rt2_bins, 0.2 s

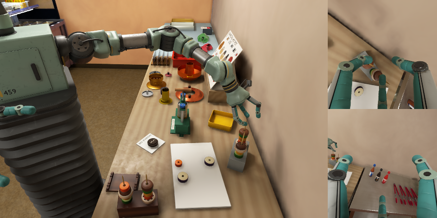R 500 -5 506, 63 77 -7, 76 -63 -14, 142, tips 0 -82 147, 71 41 147, -71 41 147. L 434 776 223, 49 37 -79, 64 46 61, 52, tips 0 33 147, 30 -17 147, -30 -17 147. Base. Camera 886 129 764, -73 38 -57, 47 88 -2

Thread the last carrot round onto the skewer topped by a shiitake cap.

0 128 128 128 128 128 128 0 128 128 128 128 128 128 128 128 128 122 97 133 133 139 129 173 128 126 128 126 129 128 130 129 128 128 128 128
